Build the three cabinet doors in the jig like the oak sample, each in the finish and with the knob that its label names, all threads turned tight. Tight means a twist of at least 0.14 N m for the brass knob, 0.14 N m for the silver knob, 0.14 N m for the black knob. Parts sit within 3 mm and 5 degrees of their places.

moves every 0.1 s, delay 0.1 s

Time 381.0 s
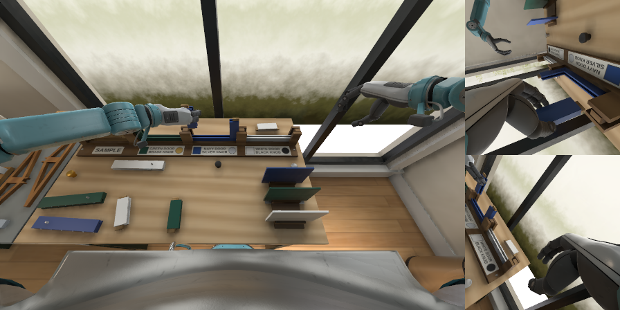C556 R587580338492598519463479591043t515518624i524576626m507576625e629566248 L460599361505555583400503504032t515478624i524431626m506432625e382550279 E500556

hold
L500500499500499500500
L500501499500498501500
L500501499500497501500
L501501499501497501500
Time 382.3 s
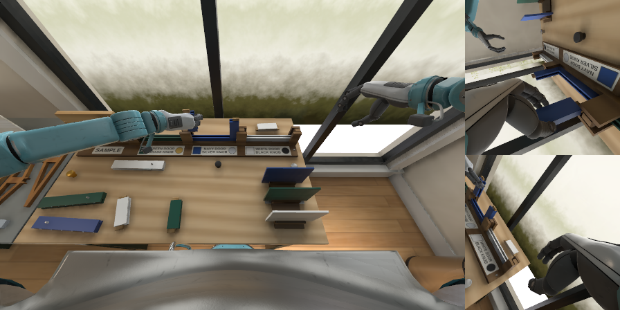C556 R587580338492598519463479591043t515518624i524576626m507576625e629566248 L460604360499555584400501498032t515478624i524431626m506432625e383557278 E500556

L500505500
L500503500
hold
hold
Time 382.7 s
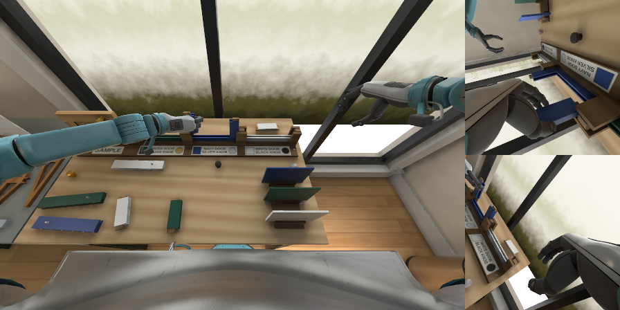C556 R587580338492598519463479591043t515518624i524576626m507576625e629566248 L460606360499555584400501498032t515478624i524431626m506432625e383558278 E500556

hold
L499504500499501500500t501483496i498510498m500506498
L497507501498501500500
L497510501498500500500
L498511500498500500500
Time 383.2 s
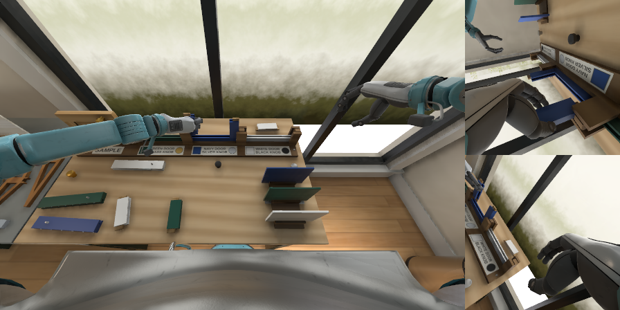C556 R587580338492598519463479591043t515518624i524576626m507576625e629566248 L459608361500556583400501499032t515478624i524430626m506432625e383558278 E500556

L499511500
L499510500
L499508500
L499506500
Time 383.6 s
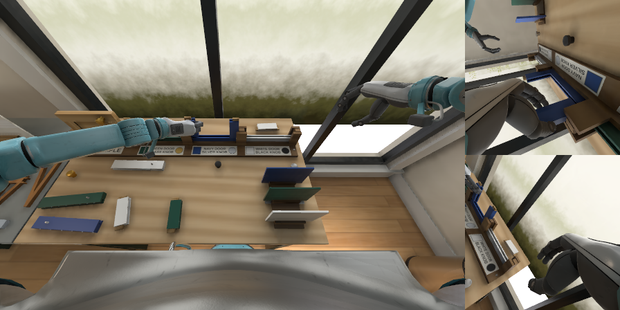C556 R587580338492598519463479591043t515518624i524576626m507576625e629566248 L459613361500557582400501499032t515478624i523430626m506432625e384559278 E500556

hold
L499503500
hold
hold
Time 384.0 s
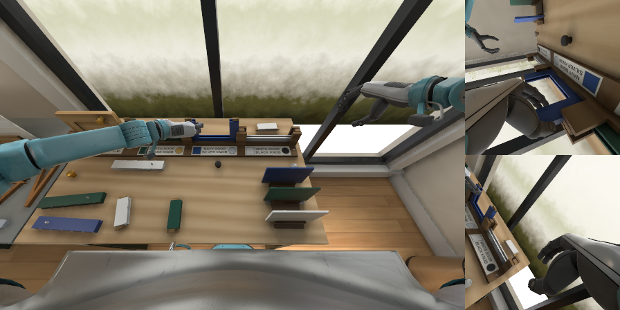C556 R587580338492598519463479591043t515518624i524576626m507576625e629566248 L459614361500557582400501499032t515478624i523430626m506432625e384561278 E500556

R505503495499502501500t500502500i500497500m500497500 L500500500t501488498i499508498m500505499
R511507489497505503500t500507500i500491500m500492500 Lt500496499i500503499m500502499
R519513480494508505500t500501500i500499500m500499500e504502475 Lt500501500i500499500m500499500
R526518473492511507500t501506499i500497499m500498499e500510468 L499500500t500501500i500499500
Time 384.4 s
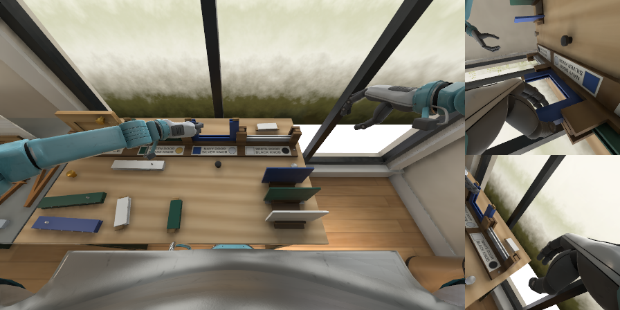C556 R590581335490598517468481593035t515522624i524571626m507572625e630565245 L459614361500557582400501499033t514479624i523430626m506432625e384561278 E500556

R532524469491513508500t500502500i500496500m500497500e493521465 Lt500502500i500498500m500498500
R534528467490514508500i500495500 L500499499t500502500i500498500m500498500
R534531466490513507500t500502501i500496500 L500497496t500505500i500494500m500494500
R531530468490512507500t500503501i500497500m500496500 L500493491t501503500i500496500m500493500
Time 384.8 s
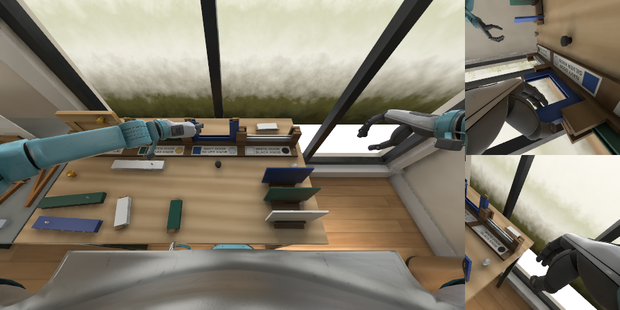C556 R603592321481598507487491599029t515524624i524568625m507569625e627573230 L459614360500557582400501499038t514481624i523427626m506429625e384560278 E500556

R524524476492510505500 L499488483t501501500m500496500
R516516485495506503500t500503500i500498500m500498500 L497483478498498499500
R508508493497503501500t501510498i499495499m500495499 L489479478494492494500i500501500
Rt500501500i500499500m500499500 L480476481490486490500
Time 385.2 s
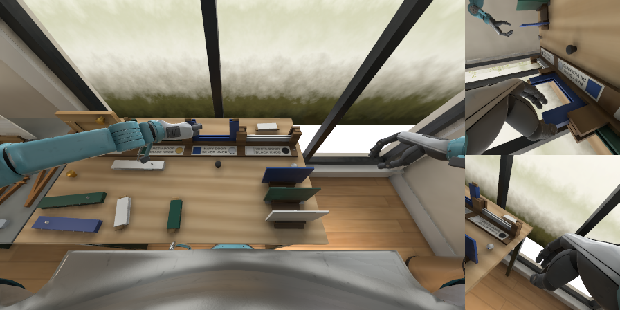C556 R611601312474597500500499600023t515527625i524565625m507566625e623579221 L458608353499559581400502496044t515483624i523424626m506424625e380559274 E500556

Ri500501500 L470474485485480485500
R499500500500500500500m500502501 L463471488482476482500
L459471490480473480500
L459471491480473480500
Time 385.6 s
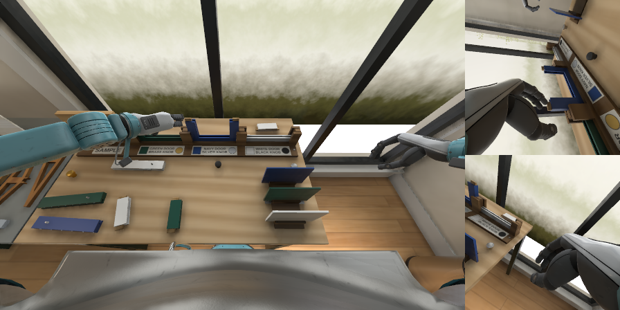C556 R612601312474597500500500600021t515528625i524565625m507565625e623579220 L444597346492577564409520464044t515482624i523424626m506424625e373553263 E500556

L459472491480473480500
L458472491480473480500
L459473492481474481500
L462476492482476483500
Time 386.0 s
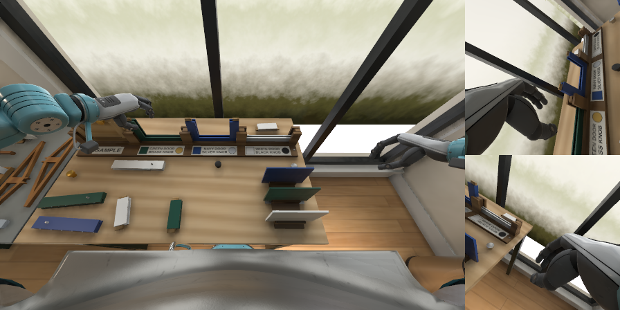C556 R611601312474597500500500600022t515528625i524565625m507565625e623579220 L427586341497593536438527426044t515482624i523424626m506424625e367544252 E500556

L471482494486482487500
L481488496491488491500
L491494498496494496500
L497498500499498499500
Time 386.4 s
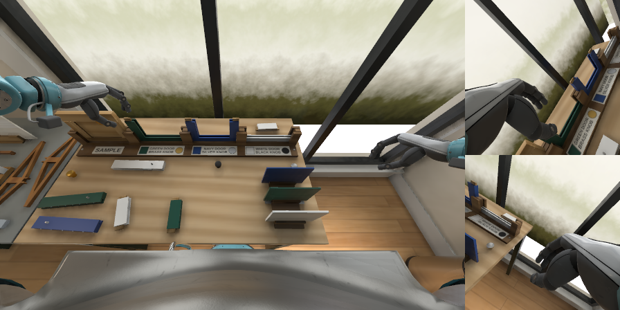C556 R611601312474597500500500600022t515528625i524565625m507565625e623579220 L416579338508598519462521410044t515482624i523424626m506424625e366540245 E500556

hold
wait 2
B500503500
B500512500
B500524500
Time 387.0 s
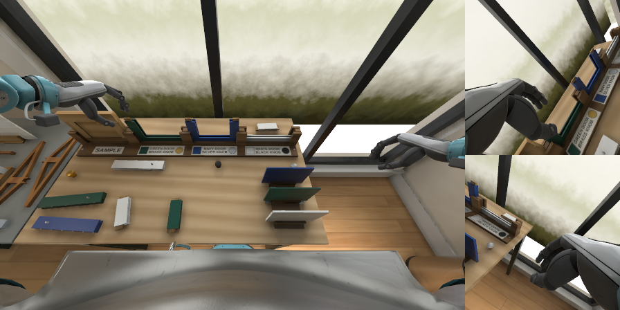C556 R611601312474597500500500600022t515528625i524565625m507565625e622579220 L416579338507598519463520409044t515482624i523424626m506424625e365540245 E500556

B501537499
B501548499
B501555499
R499499500 B501559499
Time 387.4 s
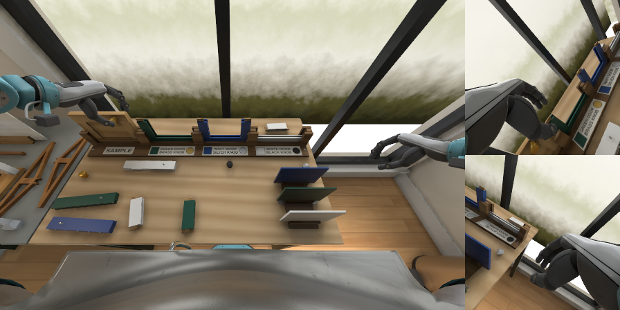C556 R611601312474597500500500600022t515528625i524565625m507565625e622579220 L416579338507598519463520409044t515482624i523424626m506424625e365540245 E500556

B501561499
B501561499
B501557500
B501550500
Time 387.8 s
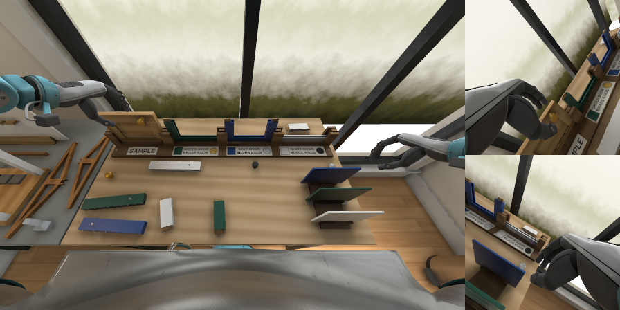C556 R612601312474597500500500600022t515528625i524565625m507565625e623579220 L416579338508598519463520409044t515482624i523424626m506424625e366540245 E500556

B501541499
B501530499
B501517500
hold
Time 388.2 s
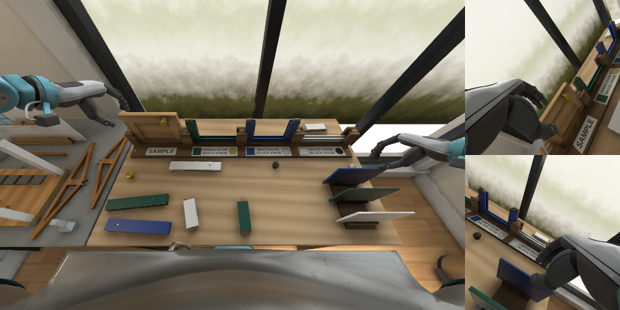C556 R612601312475597500500500600022t515528625i524565625m507565625e623579220 L416579338508598519463521409044t515482624i523424626m506424625e366540245 E500556

hold
hold
hold
hold
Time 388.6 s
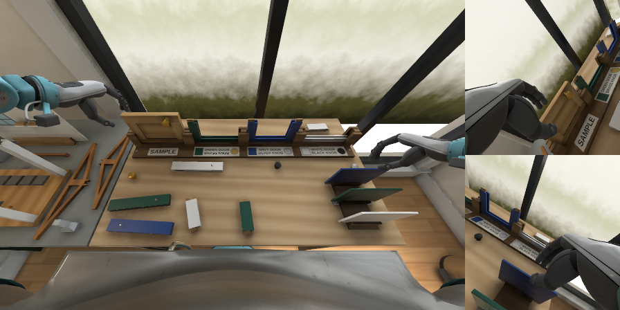C556 R611601312474597500500500600022t515528625i524565625m507565625e622579220 L416579338507598519463520409044t515482624i523424626m506424625e365540245 E500556

hold
hold
R499504500
R497507500
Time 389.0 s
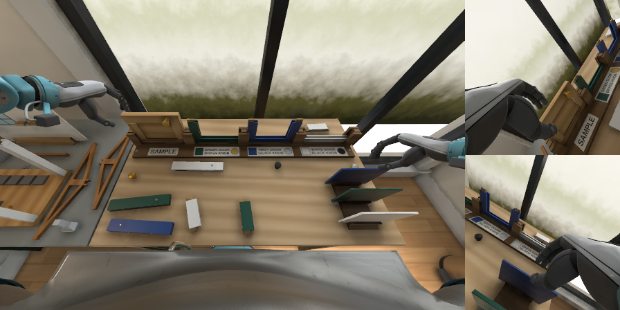C556 R611601312474597500500500600022t515528625i524565625m507565625e623579220 L416579338508598519463520409044t515482624i523424626m506424625e365540245 E500556

R497509500
R498508500500499500500
R499505500
hold
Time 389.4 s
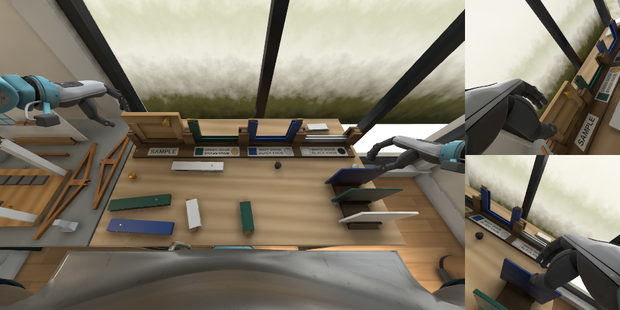C556 R611604312474597500500500600022t515528625i524565625m507565625e622581220 L416579338508598519463520409044t515482624i523424626m506424625e366540245 E500556

hold
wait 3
Re500500500 Le500506500
hold
Le501508500
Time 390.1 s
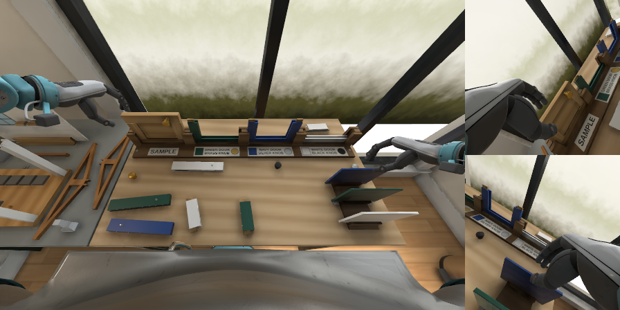C556 R610604312474597500500500600022t515528625i524565625m507565625e622581220 L416579338508598519463521410044t515482624i523424626m506424625e366540245 E500556

hold
Le501511500
hold
Le501512500
